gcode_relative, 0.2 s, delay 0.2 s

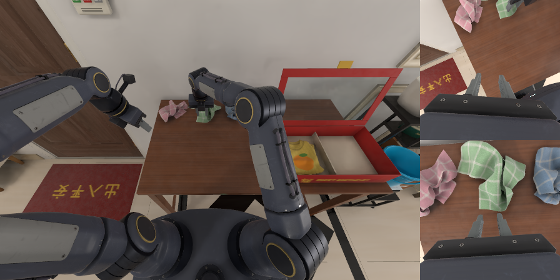R 621 41 80, 18 1 -98, 3 -100 0, 31. L 414 242 221, 26 -17 -95, -48 -88 2, 40. Base. Head 0 54. Camera 46 1 650, 58 0 -81, 0 -100 0

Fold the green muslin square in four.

T1 G91 G1 X6.4 Y4.7 Z-6.1 A-0.1 B0.2 C-0.7 S31.1
